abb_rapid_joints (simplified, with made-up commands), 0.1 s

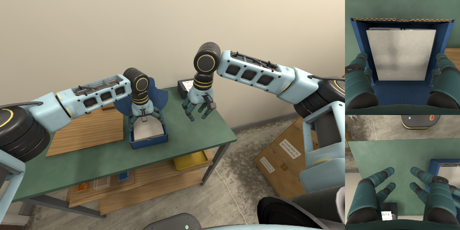R joints 93 53 -81 110 95 -100 -33, 445 -204 153, 0 0 -100, 0 100 0, 30, tips 19 -23 131, 19 23 131, -19 24 131, -19 -23 131. L joints 91 9 -95 70 93 -86 -29, 520 -1 72, 0 0 -100, 0 100 0, 112, tips 19 72 128, 19 -74 127, -19 -74 127, -19 72 128. Torso joints 670. Base. Head -15 47. Camera 132 -22 520, 66 -18 -73, -26 -97 0
T_ROB_R: MoveAbsJ [92.7,53.3,-81.4,109.9,95.3,-99.6,-32.9], v10, fine, tool0;
T_ROB_R: g_MoveTo 30.2;
T_ROB_R: Set_thumb [18.5,-23.3,131.4];
T_ROB_R: Set_index [18.6,23.1,131.1];
T_ROB_R: Set_middle [-18.6,23.5,131.1];
T_ROB_R: Set_ring [-18.6,-22.9,131.0];
T_ROB_L: MoveAbsJ [91.3,9.1,-94.7,70.3,92.7,-86.0,-28.9], v10, fine, tool0;
T_ROB_L: g_MoveTo 111.7;
T_ROB_L: Set_thumb [18.6,72.1,127.6];
T_ROB_L: Set_index [18.6,-74.1,126.7];
T_ROB_L: Set_middle [-18.6,-73.6,126.7];
T_ROB_L: Set_ring [-18.6,71.9,127.7];
Set_torso [670.4];
Set_base [0.0,0.0,0.0];
Set_head [-14.8,46.7];

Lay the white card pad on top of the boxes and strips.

T_ROB_R: MoveAbsJ [92.8,53.3,-81.4,110.0,95.3,-99.6,-32.8], v10, fine, tool0;
T_ROB_R: g_MoveTo 30.5;
T_ROB_R: Set_thumb [18.5,-23.2,131.4];
T_ROB_R: Set_index [18.6,23.5,131.1];
T_ROB_R: Set_middle [-18.6,23.6,131.1];
T_ROB_R: Set_ring [-18.6,-22.7,130.9];
T_ROB_L: MoveAbsJ [93.8,9.9,-93.0,72.6,94.2,-88.8,-27.4], v100, fine, tool0;
T_ROB_L: g_MoveTo 106.4;
T_ROB_L: Set_thumb [18.6,60.2,130.7];
T_ROB_L: Set_index [18.6,-61.2,130.8];
T_ROB_L: Set_middle [-18.6,-62.4,130.9];
T_ROB_L: Set_ring [-18.6,60.5,130.8];
